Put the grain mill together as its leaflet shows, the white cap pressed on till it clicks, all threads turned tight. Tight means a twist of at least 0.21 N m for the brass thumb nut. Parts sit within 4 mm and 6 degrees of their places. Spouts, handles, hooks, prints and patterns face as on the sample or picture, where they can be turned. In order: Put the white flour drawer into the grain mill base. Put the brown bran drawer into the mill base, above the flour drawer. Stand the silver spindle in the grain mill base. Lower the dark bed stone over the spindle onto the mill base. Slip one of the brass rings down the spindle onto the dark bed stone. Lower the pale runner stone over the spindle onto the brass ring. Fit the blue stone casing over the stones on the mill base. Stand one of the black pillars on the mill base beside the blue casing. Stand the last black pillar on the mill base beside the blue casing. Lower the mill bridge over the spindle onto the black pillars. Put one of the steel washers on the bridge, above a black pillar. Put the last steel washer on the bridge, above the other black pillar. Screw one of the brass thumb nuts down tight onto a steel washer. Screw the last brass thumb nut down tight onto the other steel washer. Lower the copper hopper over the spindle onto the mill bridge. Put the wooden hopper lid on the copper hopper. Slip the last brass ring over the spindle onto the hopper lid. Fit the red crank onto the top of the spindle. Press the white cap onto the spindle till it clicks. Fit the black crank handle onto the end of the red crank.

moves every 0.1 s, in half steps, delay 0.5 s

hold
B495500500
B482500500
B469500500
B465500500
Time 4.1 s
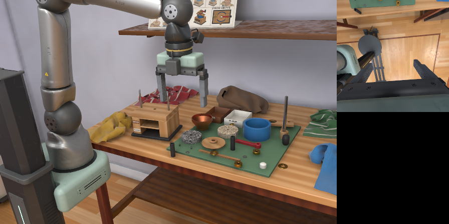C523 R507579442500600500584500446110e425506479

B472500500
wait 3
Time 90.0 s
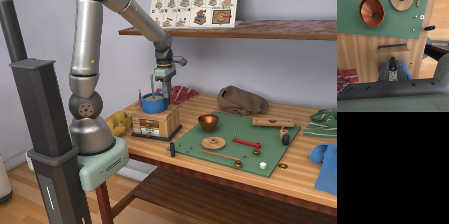C523 R494621567500600499457500410017e445506517

hold
R500500500500500500510
R500500500500500500505
hold
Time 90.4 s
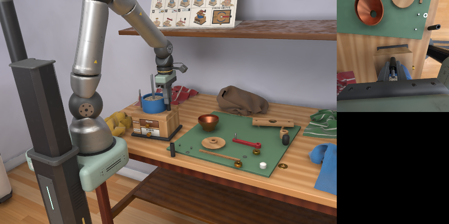C523 R494626567500600500457500410017e448507518

hold
hold
hold
R500470500500502500500
R501446498500506500500
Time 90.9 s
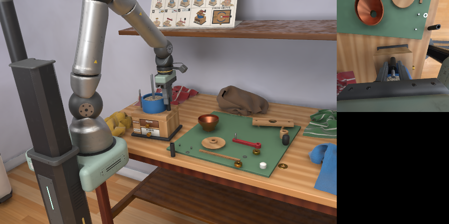C523 R494626567500600499457500410022e448507518

R510458490498518499500
R527486480494528498500
R544508466494534498500
R554520457495534496500
R549526453495534496500
R534526456494534495500
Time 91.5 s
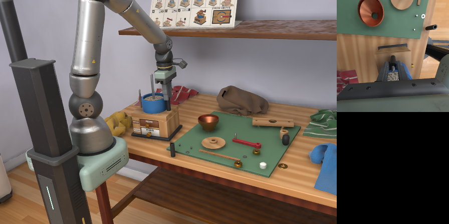C523 R494620567501600500455500411022e444506517

R518526453493536496500
R508528450493536496500
R497532443494534495500
R487534437494534495512
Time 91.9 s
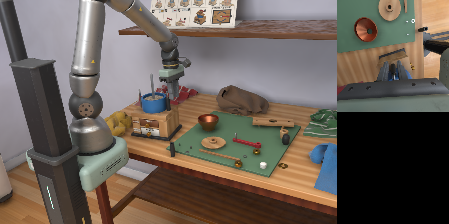C523 R503620560502600496435498424022e447506517

R478538430495534496500
R470542423495534496500
R464544421494534495500
R464544424493532496500e509502489
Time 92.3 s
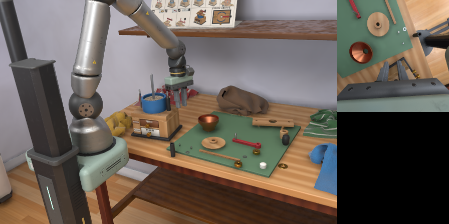C523 R508626549503599490417497444022e451507517

R469540438494534498500
R477534452494534498500
R485526472494528498500
R493518486497522497500
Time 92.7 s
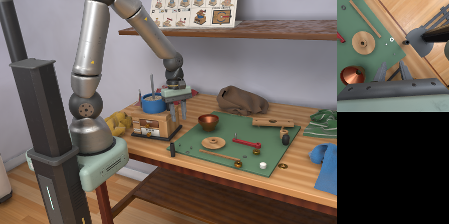C523 R503635534502599486405498468034e451507516

R498510496498512499500
hold
hold
hold
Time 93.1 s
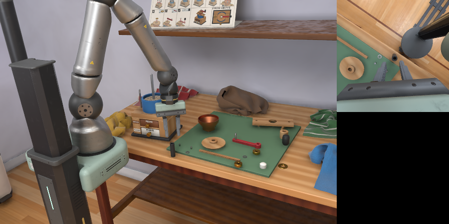C523 R497644520500598481400499493034e454508515

R500520500
R500538500
R500538500
R500528500
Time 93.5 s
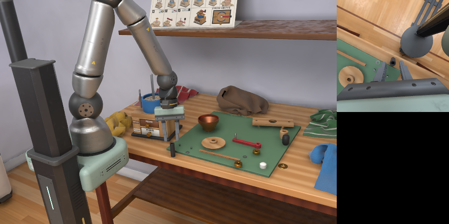C523 R496646518499598479400500504034e456509516

R500514500
hold
hold
R500500500500500500466
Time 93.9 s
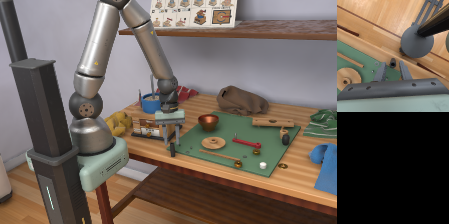C523 R496652519499598479400500504034e460511518

hold
hold
hold
hold
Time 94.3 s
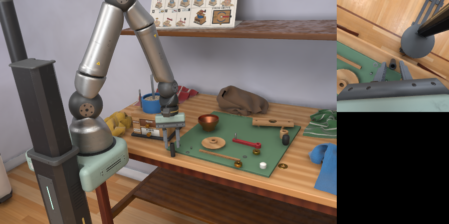C523 R496654519499598479400500503034e464513519

hold
R500468500500494500500
R500436500500486500500
R496424505500476500500
R496430515500468500500
R486430533500464500500
R475428549500464500500
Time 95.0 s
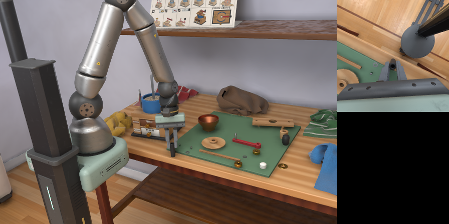C523 R496654519499598479400500503017e464513519

R466426563500466500500
R463428570500470500500
R462432575499470502500
R460434576499470502500
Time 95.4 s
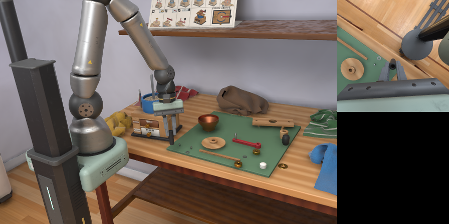C523 R495639520503598479401501486017e447506514

R461436579502470501500
R458438579502472501500
R458442582500470500500
R458448582500468500500
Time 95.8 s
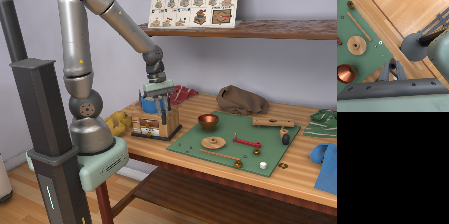C523 R488623533509598481408501461017e427503511

R459460581502466501500
R462472577502464501500
R459488578500464500500
R459502578500468500500
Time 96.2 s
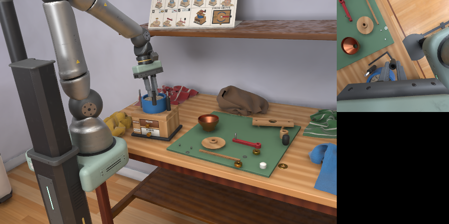C523 R480608550513598483419501441017e416503507

R470516558500472500500
R482522537500478500500
R492516516502488501500
hold
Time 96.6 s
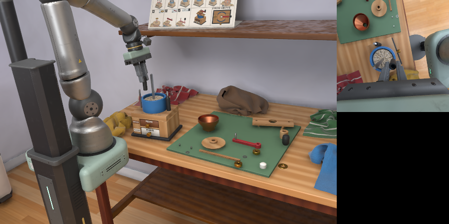C523 R471599568517598487437501422017e416503507

R500500500
hold
hold
R500504500
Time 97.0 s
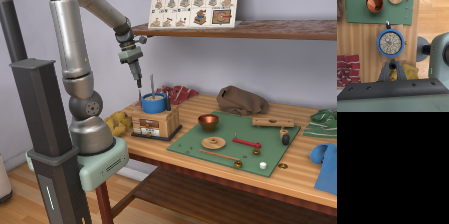C523 R464601581520598491455500410017e422503512

R500508500497498500500
R500510500
R500510500500500500500
hold
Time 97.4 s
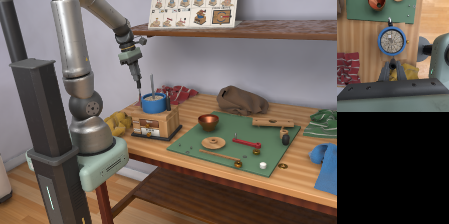C523 R464602582519598492457501410017e422503512

hold
hold
R500524500
R500548500
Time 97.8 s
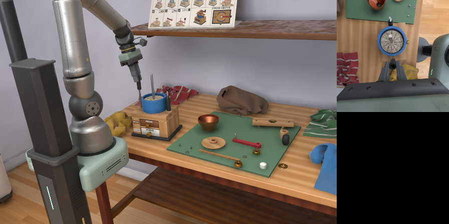C523 R464604582519598491458500409017e423503513

R500562500
R500566500
R500560500
R500550500
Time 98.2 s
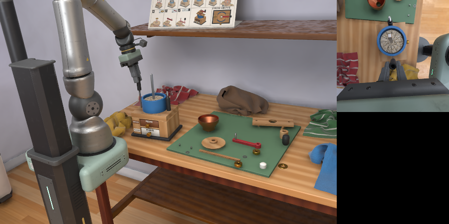C523 R464605582519598491457500410017e423503513

R500534500
R500520500
hold
R500502500
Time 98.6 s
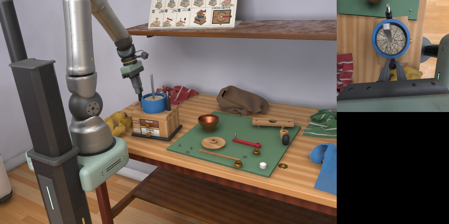C523 R464619582519598491457500410017e431504519

hold
hold
R500500500500500500510
R500500500500500500505
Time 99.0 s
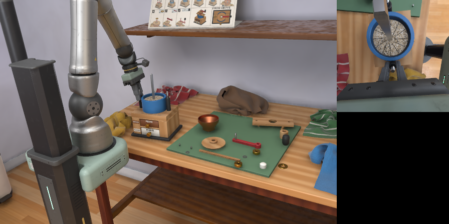C523 R463625582519598491458500409017e436505524

hold
hold
hold
hold
R500466500
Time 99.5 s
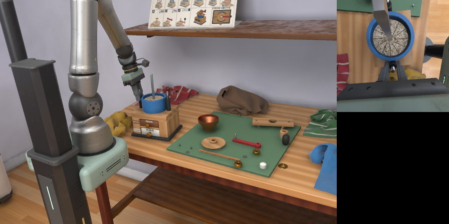C523 R464625582519598491457500409027e436505524

R500430500
R500406497500498503500
R508402496502496504500
R538426479502496504500
R569460461501496506540
